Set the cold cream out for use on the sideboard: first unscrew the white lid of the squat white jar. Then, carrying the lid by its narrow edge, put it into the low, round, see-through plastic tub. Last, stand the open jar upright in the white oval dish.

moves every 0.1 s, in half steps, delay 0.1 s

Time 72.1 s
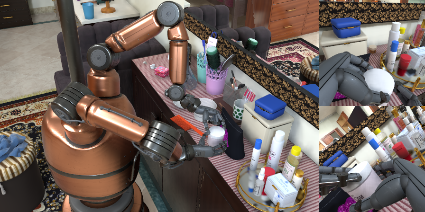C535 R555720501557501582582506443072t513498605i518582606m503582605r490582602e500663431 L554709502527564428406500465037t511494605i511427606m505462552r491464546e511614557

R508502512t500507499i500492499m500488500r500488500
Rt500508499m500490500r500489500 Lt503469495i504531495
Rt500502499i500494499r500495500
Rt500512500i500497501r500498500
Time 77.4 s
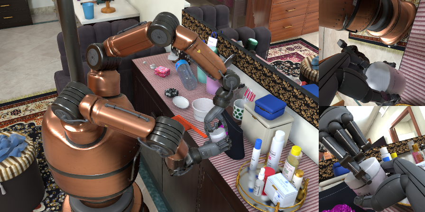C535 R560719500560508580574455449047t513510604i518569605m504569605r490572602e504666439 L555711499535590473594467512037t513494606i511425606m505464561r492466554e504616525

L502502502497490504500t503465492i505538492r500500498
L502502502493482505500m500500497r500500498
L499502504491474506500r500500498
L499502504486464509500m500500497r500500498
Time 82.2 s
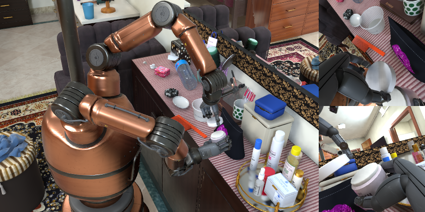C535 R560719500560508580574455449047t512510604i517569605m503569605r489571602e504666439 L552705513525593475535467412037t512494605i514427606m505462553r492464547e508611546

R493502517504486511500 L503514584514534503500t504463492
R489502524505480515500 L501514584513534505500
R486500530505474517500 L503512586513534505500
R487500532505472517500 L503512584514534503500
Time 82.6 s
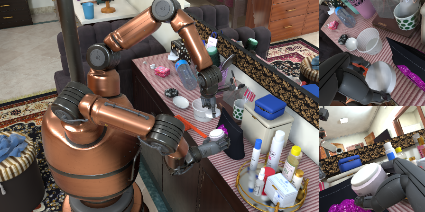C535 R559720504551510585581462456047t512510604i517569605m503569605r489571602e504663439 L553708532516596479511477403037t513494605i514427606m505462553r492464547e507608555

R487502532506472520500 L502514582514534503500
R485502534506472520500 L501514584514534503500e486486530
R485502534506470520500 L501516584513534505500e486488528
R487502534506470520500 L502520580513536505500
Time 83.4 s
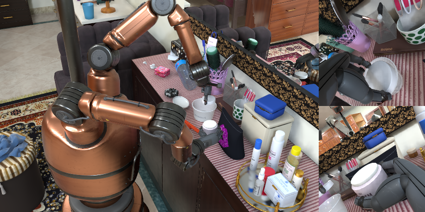C535 R551720519508510599599491493047t512510604i517569605m503569605r489571602e505655443 L553716568503600494462495408037t515494605i514427606m505462553r492464547e504607568

R493500517502486511500 L498524549510522502500
R496500509501492506500 L498516528506512501500
L500508512502506500500
hold
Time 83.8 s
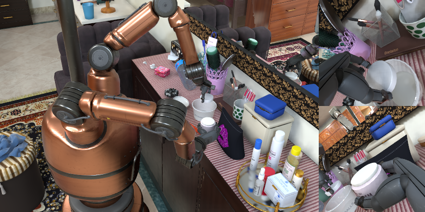C535 R550720523496508600600498504047t512510604i517569605m503569605r489571602e506654445 L553721578500600500447500415037t516494605i514427606m505462553r492464547e506609571

hold
L498510498
L497522495
L497542495
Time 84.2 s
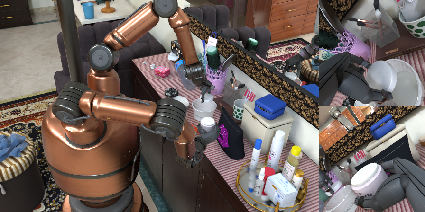C535 R550720523495508600600499505047t512510604i517569605m503569605r489571602e506654445 L553722579500600500446500416037t516494605i514427606m505462553r492464547e506609571

L497560495
L496570497
L496570499
L498558500
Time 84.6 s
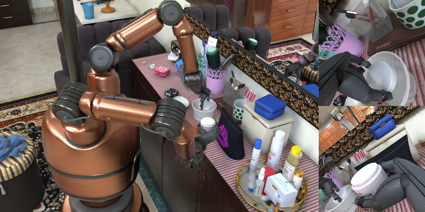C535 R550720523496508600600499505047t512510604i517569605m503569605r489571602e506654445 L553733578499600500446500416037t516494605i514427606m505462553r492464547e512618570

Rt503538489 L498546500t500471496i501527496
L500530500t500490500i500509500
L500516500t500501500i500499500
Lt500503500i501497500
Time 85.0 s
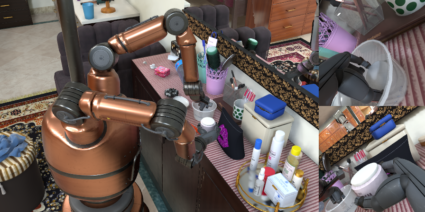C535 R550720523496508600600499505047t513510604i517569605m503569605r489571602e506654445 L553743578500600500446500416038t515495605i513427606m505462553r492464547e516626569

Lt500504500i501496500
hold
hold
hold
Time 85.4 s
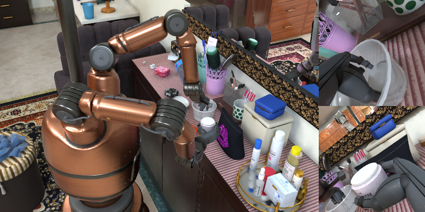C535 R550720523496508600600499505047t513510604i517569605m503569605r489571602e506654445 L553743578500600500446500416044t515499605i514423606m505462553r492464547e517627569

Lm500501501r500501501
Lt498501500i499499500m500501504r500501504
L498498500i499498500m500500505r500502505
L498494500m500500505r500501505
L500492500t499501499m500501504
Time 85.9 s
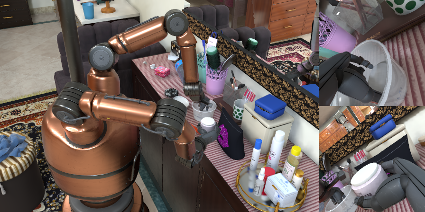C535 R550720523496508600600499505047t513510604i517569605m503569605r489571602e506654445 L553743578500600500446500416045t514500605i513422606m505463556r492465550e516626569

L500486500t499498499i500502499m500501505r500500504
L500472500
R498502502 L498452500498498498500t499497500i499503500
R497502505 L498432500497496493500t500487500i500512500m500499500r500500499
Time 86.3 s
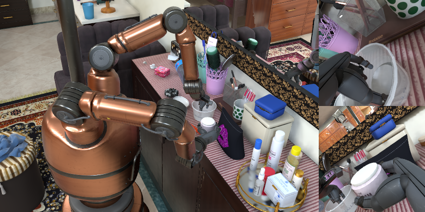C535 R550720523496508600600499505047t513510604i517569605m503569605r489571602e506654445 L553739578500600500446500416043t513499604i513423605m505464561r492466555e515623569

R495502513 L493424494495492487500t500499500i500501500m500500501r500501500
R493504523 L485428485492488478500r500501500
R492504531 L475438471489486473500r500500501
R490504537 L464448456488484471500
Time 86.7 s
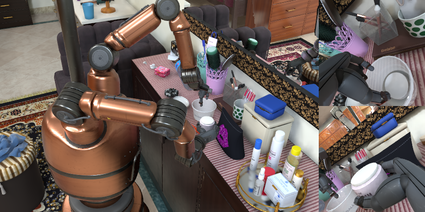C535 R549720525496508600600499505047t513510604i517569605m503569605r489571602e507655446 L552723576510599496451502413037t513494605i513427605m505463563r492467555e507610571

R490506539e507500524 L458456445486482469500
R490506541e509502528 L457460440488482469500
R490504541e507500526 L458464436488482469500t500507500i500492500e483480482
R490506539 L457472432486482469500
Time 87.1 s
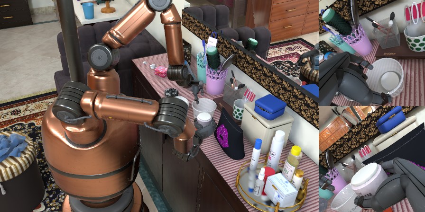C535 R547721534495508600600498505047t513510604i517569605m503569605r489571602e508656452 L544712565533594490463503407040t513497604i513425605m505464563r492466556e501602569

R488506538 L459478430486482469500i500494500
R491504535 L461478429488482469500
R492504527 L468484438491484474500
R494502517 L476492458493490482500
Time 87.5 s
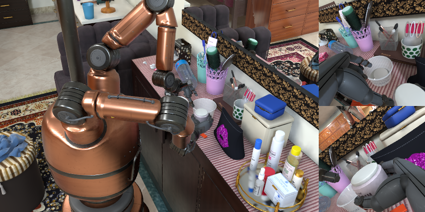C535 R545722542496508600600499505047t513510604i517569605m503569605r489571602e509658456 L536706550556582487475501403051t513504604i513417605m505464563r492466556e501602560

R496502509 L486496477496494489500
L494500491
L498502498498500500500
R500502500 L500502500
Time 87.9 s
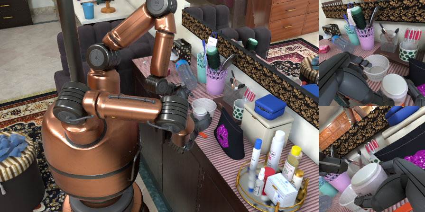C535 R544722545496508600600499505047t513510604i517569605m503569605r489571602e510659458 L533704544564576488481500402051t513504604i513417605m505464563r492466556e502604554

hold
L502508498
L511516498
L519530496
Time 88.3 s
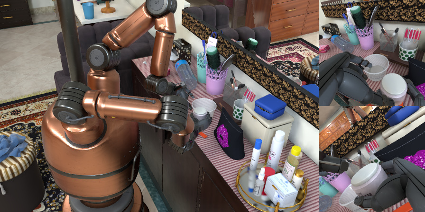C535 R544722545496508600600499505047t513510604i517569605m503569605r489571602e510659458 L533704544564576487480500402051t513504604i513417605m505464563r492466556e503604554

L528544493
L532550494
L529544496
Rt501538490m501483495 L521532496t500489500i500511500
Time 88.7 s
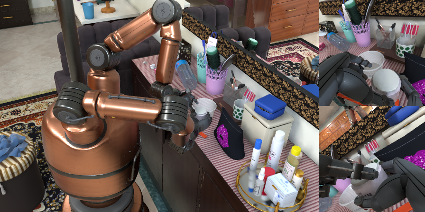C535 R544722545496508600600499505047t513510604i517569605m503569605r489571602e510659458 L539712542563576487480500402051t513504604i513417605m505464563r492466556e508611551

L513520498t500488500i500512500
L506510499t500489500i500511500
Lt500494500m500500499r500500499
Lt501480499i501518499m500500497r500500498
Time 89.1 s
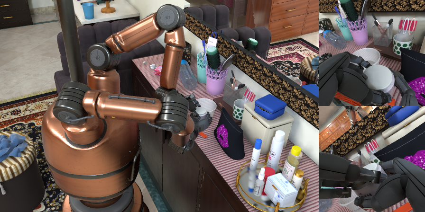C535 R544722545496508600600499505047t512509604i517569605m503569605r489571602e510659458 L542716542564576487480500402038t513496605i513426605m505464563r492466556e511615550

Rt502539489m501484495 Lt502466494i503532494r500500497
Lt503462492i504536492m500500497
Rt501523497i500489499m500491498r500496500 Lt503460490i504538490m500500497r500500498
Rt500502500i500499500m500499500r500499500 Lr500500498
Rt500498500i500502500m500502500r500502500 Lt502463491i504536491m500500497r500500498
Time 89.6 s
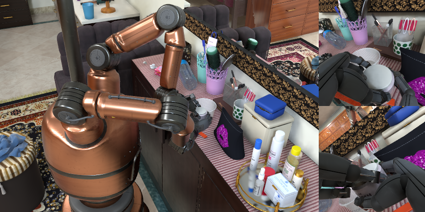C535 R544722545496508600600499504047t512509604i517569605m504569605r489571602e510659458 L542716542564576487481499402035t513493605i513428605m505463559r492466553e511615550

Rt500497500i500504500m500504500r500504500 L500504500t503465492i506534493r500500498
Rt500491500i500509500m500509500r500508500 Lt502469493i505531494m500500497r500500498
Rt501484499i500514500m500517500r500517499 Lt502473495i502527495r500500498
Rt501488500i500512500m500514500r500513500 Lt502477497i500523497m500500498r500499498
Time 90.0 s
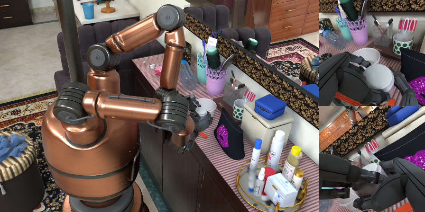C535 R544722545495508600600499505057t512505604i517574605m503574605r489575602e510659458 L542717542564576487480500402035t512493605i514427606m505463556r492466550e511615550

Rt501495500i500506500m500506500r500505500 Lt502480498i500520498m500499498r500499498
Rm500499500r501498500 Lt502483498i500517498
Ri500498500 Lt502484499i501515499r500499499
Lt502478498i502521498r500499499
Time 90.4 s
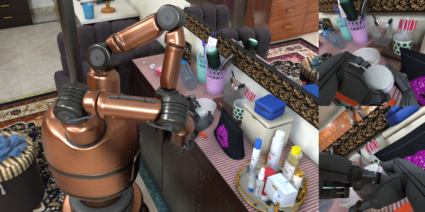C535 R544722545496508600600499505079t513494604i517585605m503586605r489586602e510659458 L543717542564576487480500402036t512494605i512427605m505463553r492465548e511615550

Rm500499500r500499500 Lt502475497i503525497
Lt503472495i503528495r500499499
Lt503470494i503530494
Lt503469494i503531494
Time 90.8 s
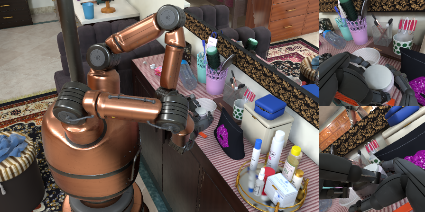C535 R544722545496508600600499505077t513495604i517583605m503584605r490584602e510659458 L543717542564576487480500402036t512493605i513427605m505462553r492464547e511615550

R501502496 L497500504t503470495i503529495
R500502490 L498500512t502472495i502528495m500500499
R500500480 L495500525500496500500t502474496i502526496
R501498465 L487500546500492500500t502475496i501525497
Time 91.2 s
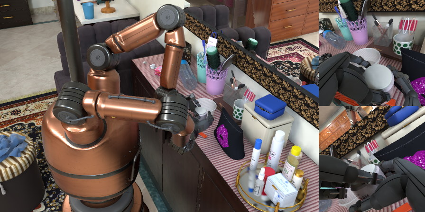C535 R544722544496508600600498505077t513495604i517584605m503584605r490584602e509659457 L542717543564576487480500402036t513493605i513427605m505462553r492464547e511615551

R501498453 L475500564500484500500t502476496i502523497
R503498444 L462500578500476500500t502477497
R503498437 L454502587502470500500
R503496437 L455504591502466500500
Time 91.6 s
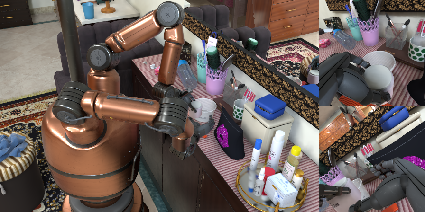C535 R544721534496508600600499505077t513495604i517584605m503584605r490584602e508656451 L537716556565576494492499400036t513493605i512427605m505462552r492464547e511614557

R502498441502498500500 L461508594500464500500e496498552
R503498445 L470512598500464498500
R502498458500500500500 L478516600500464500500
R502500472 L484518599500464500500
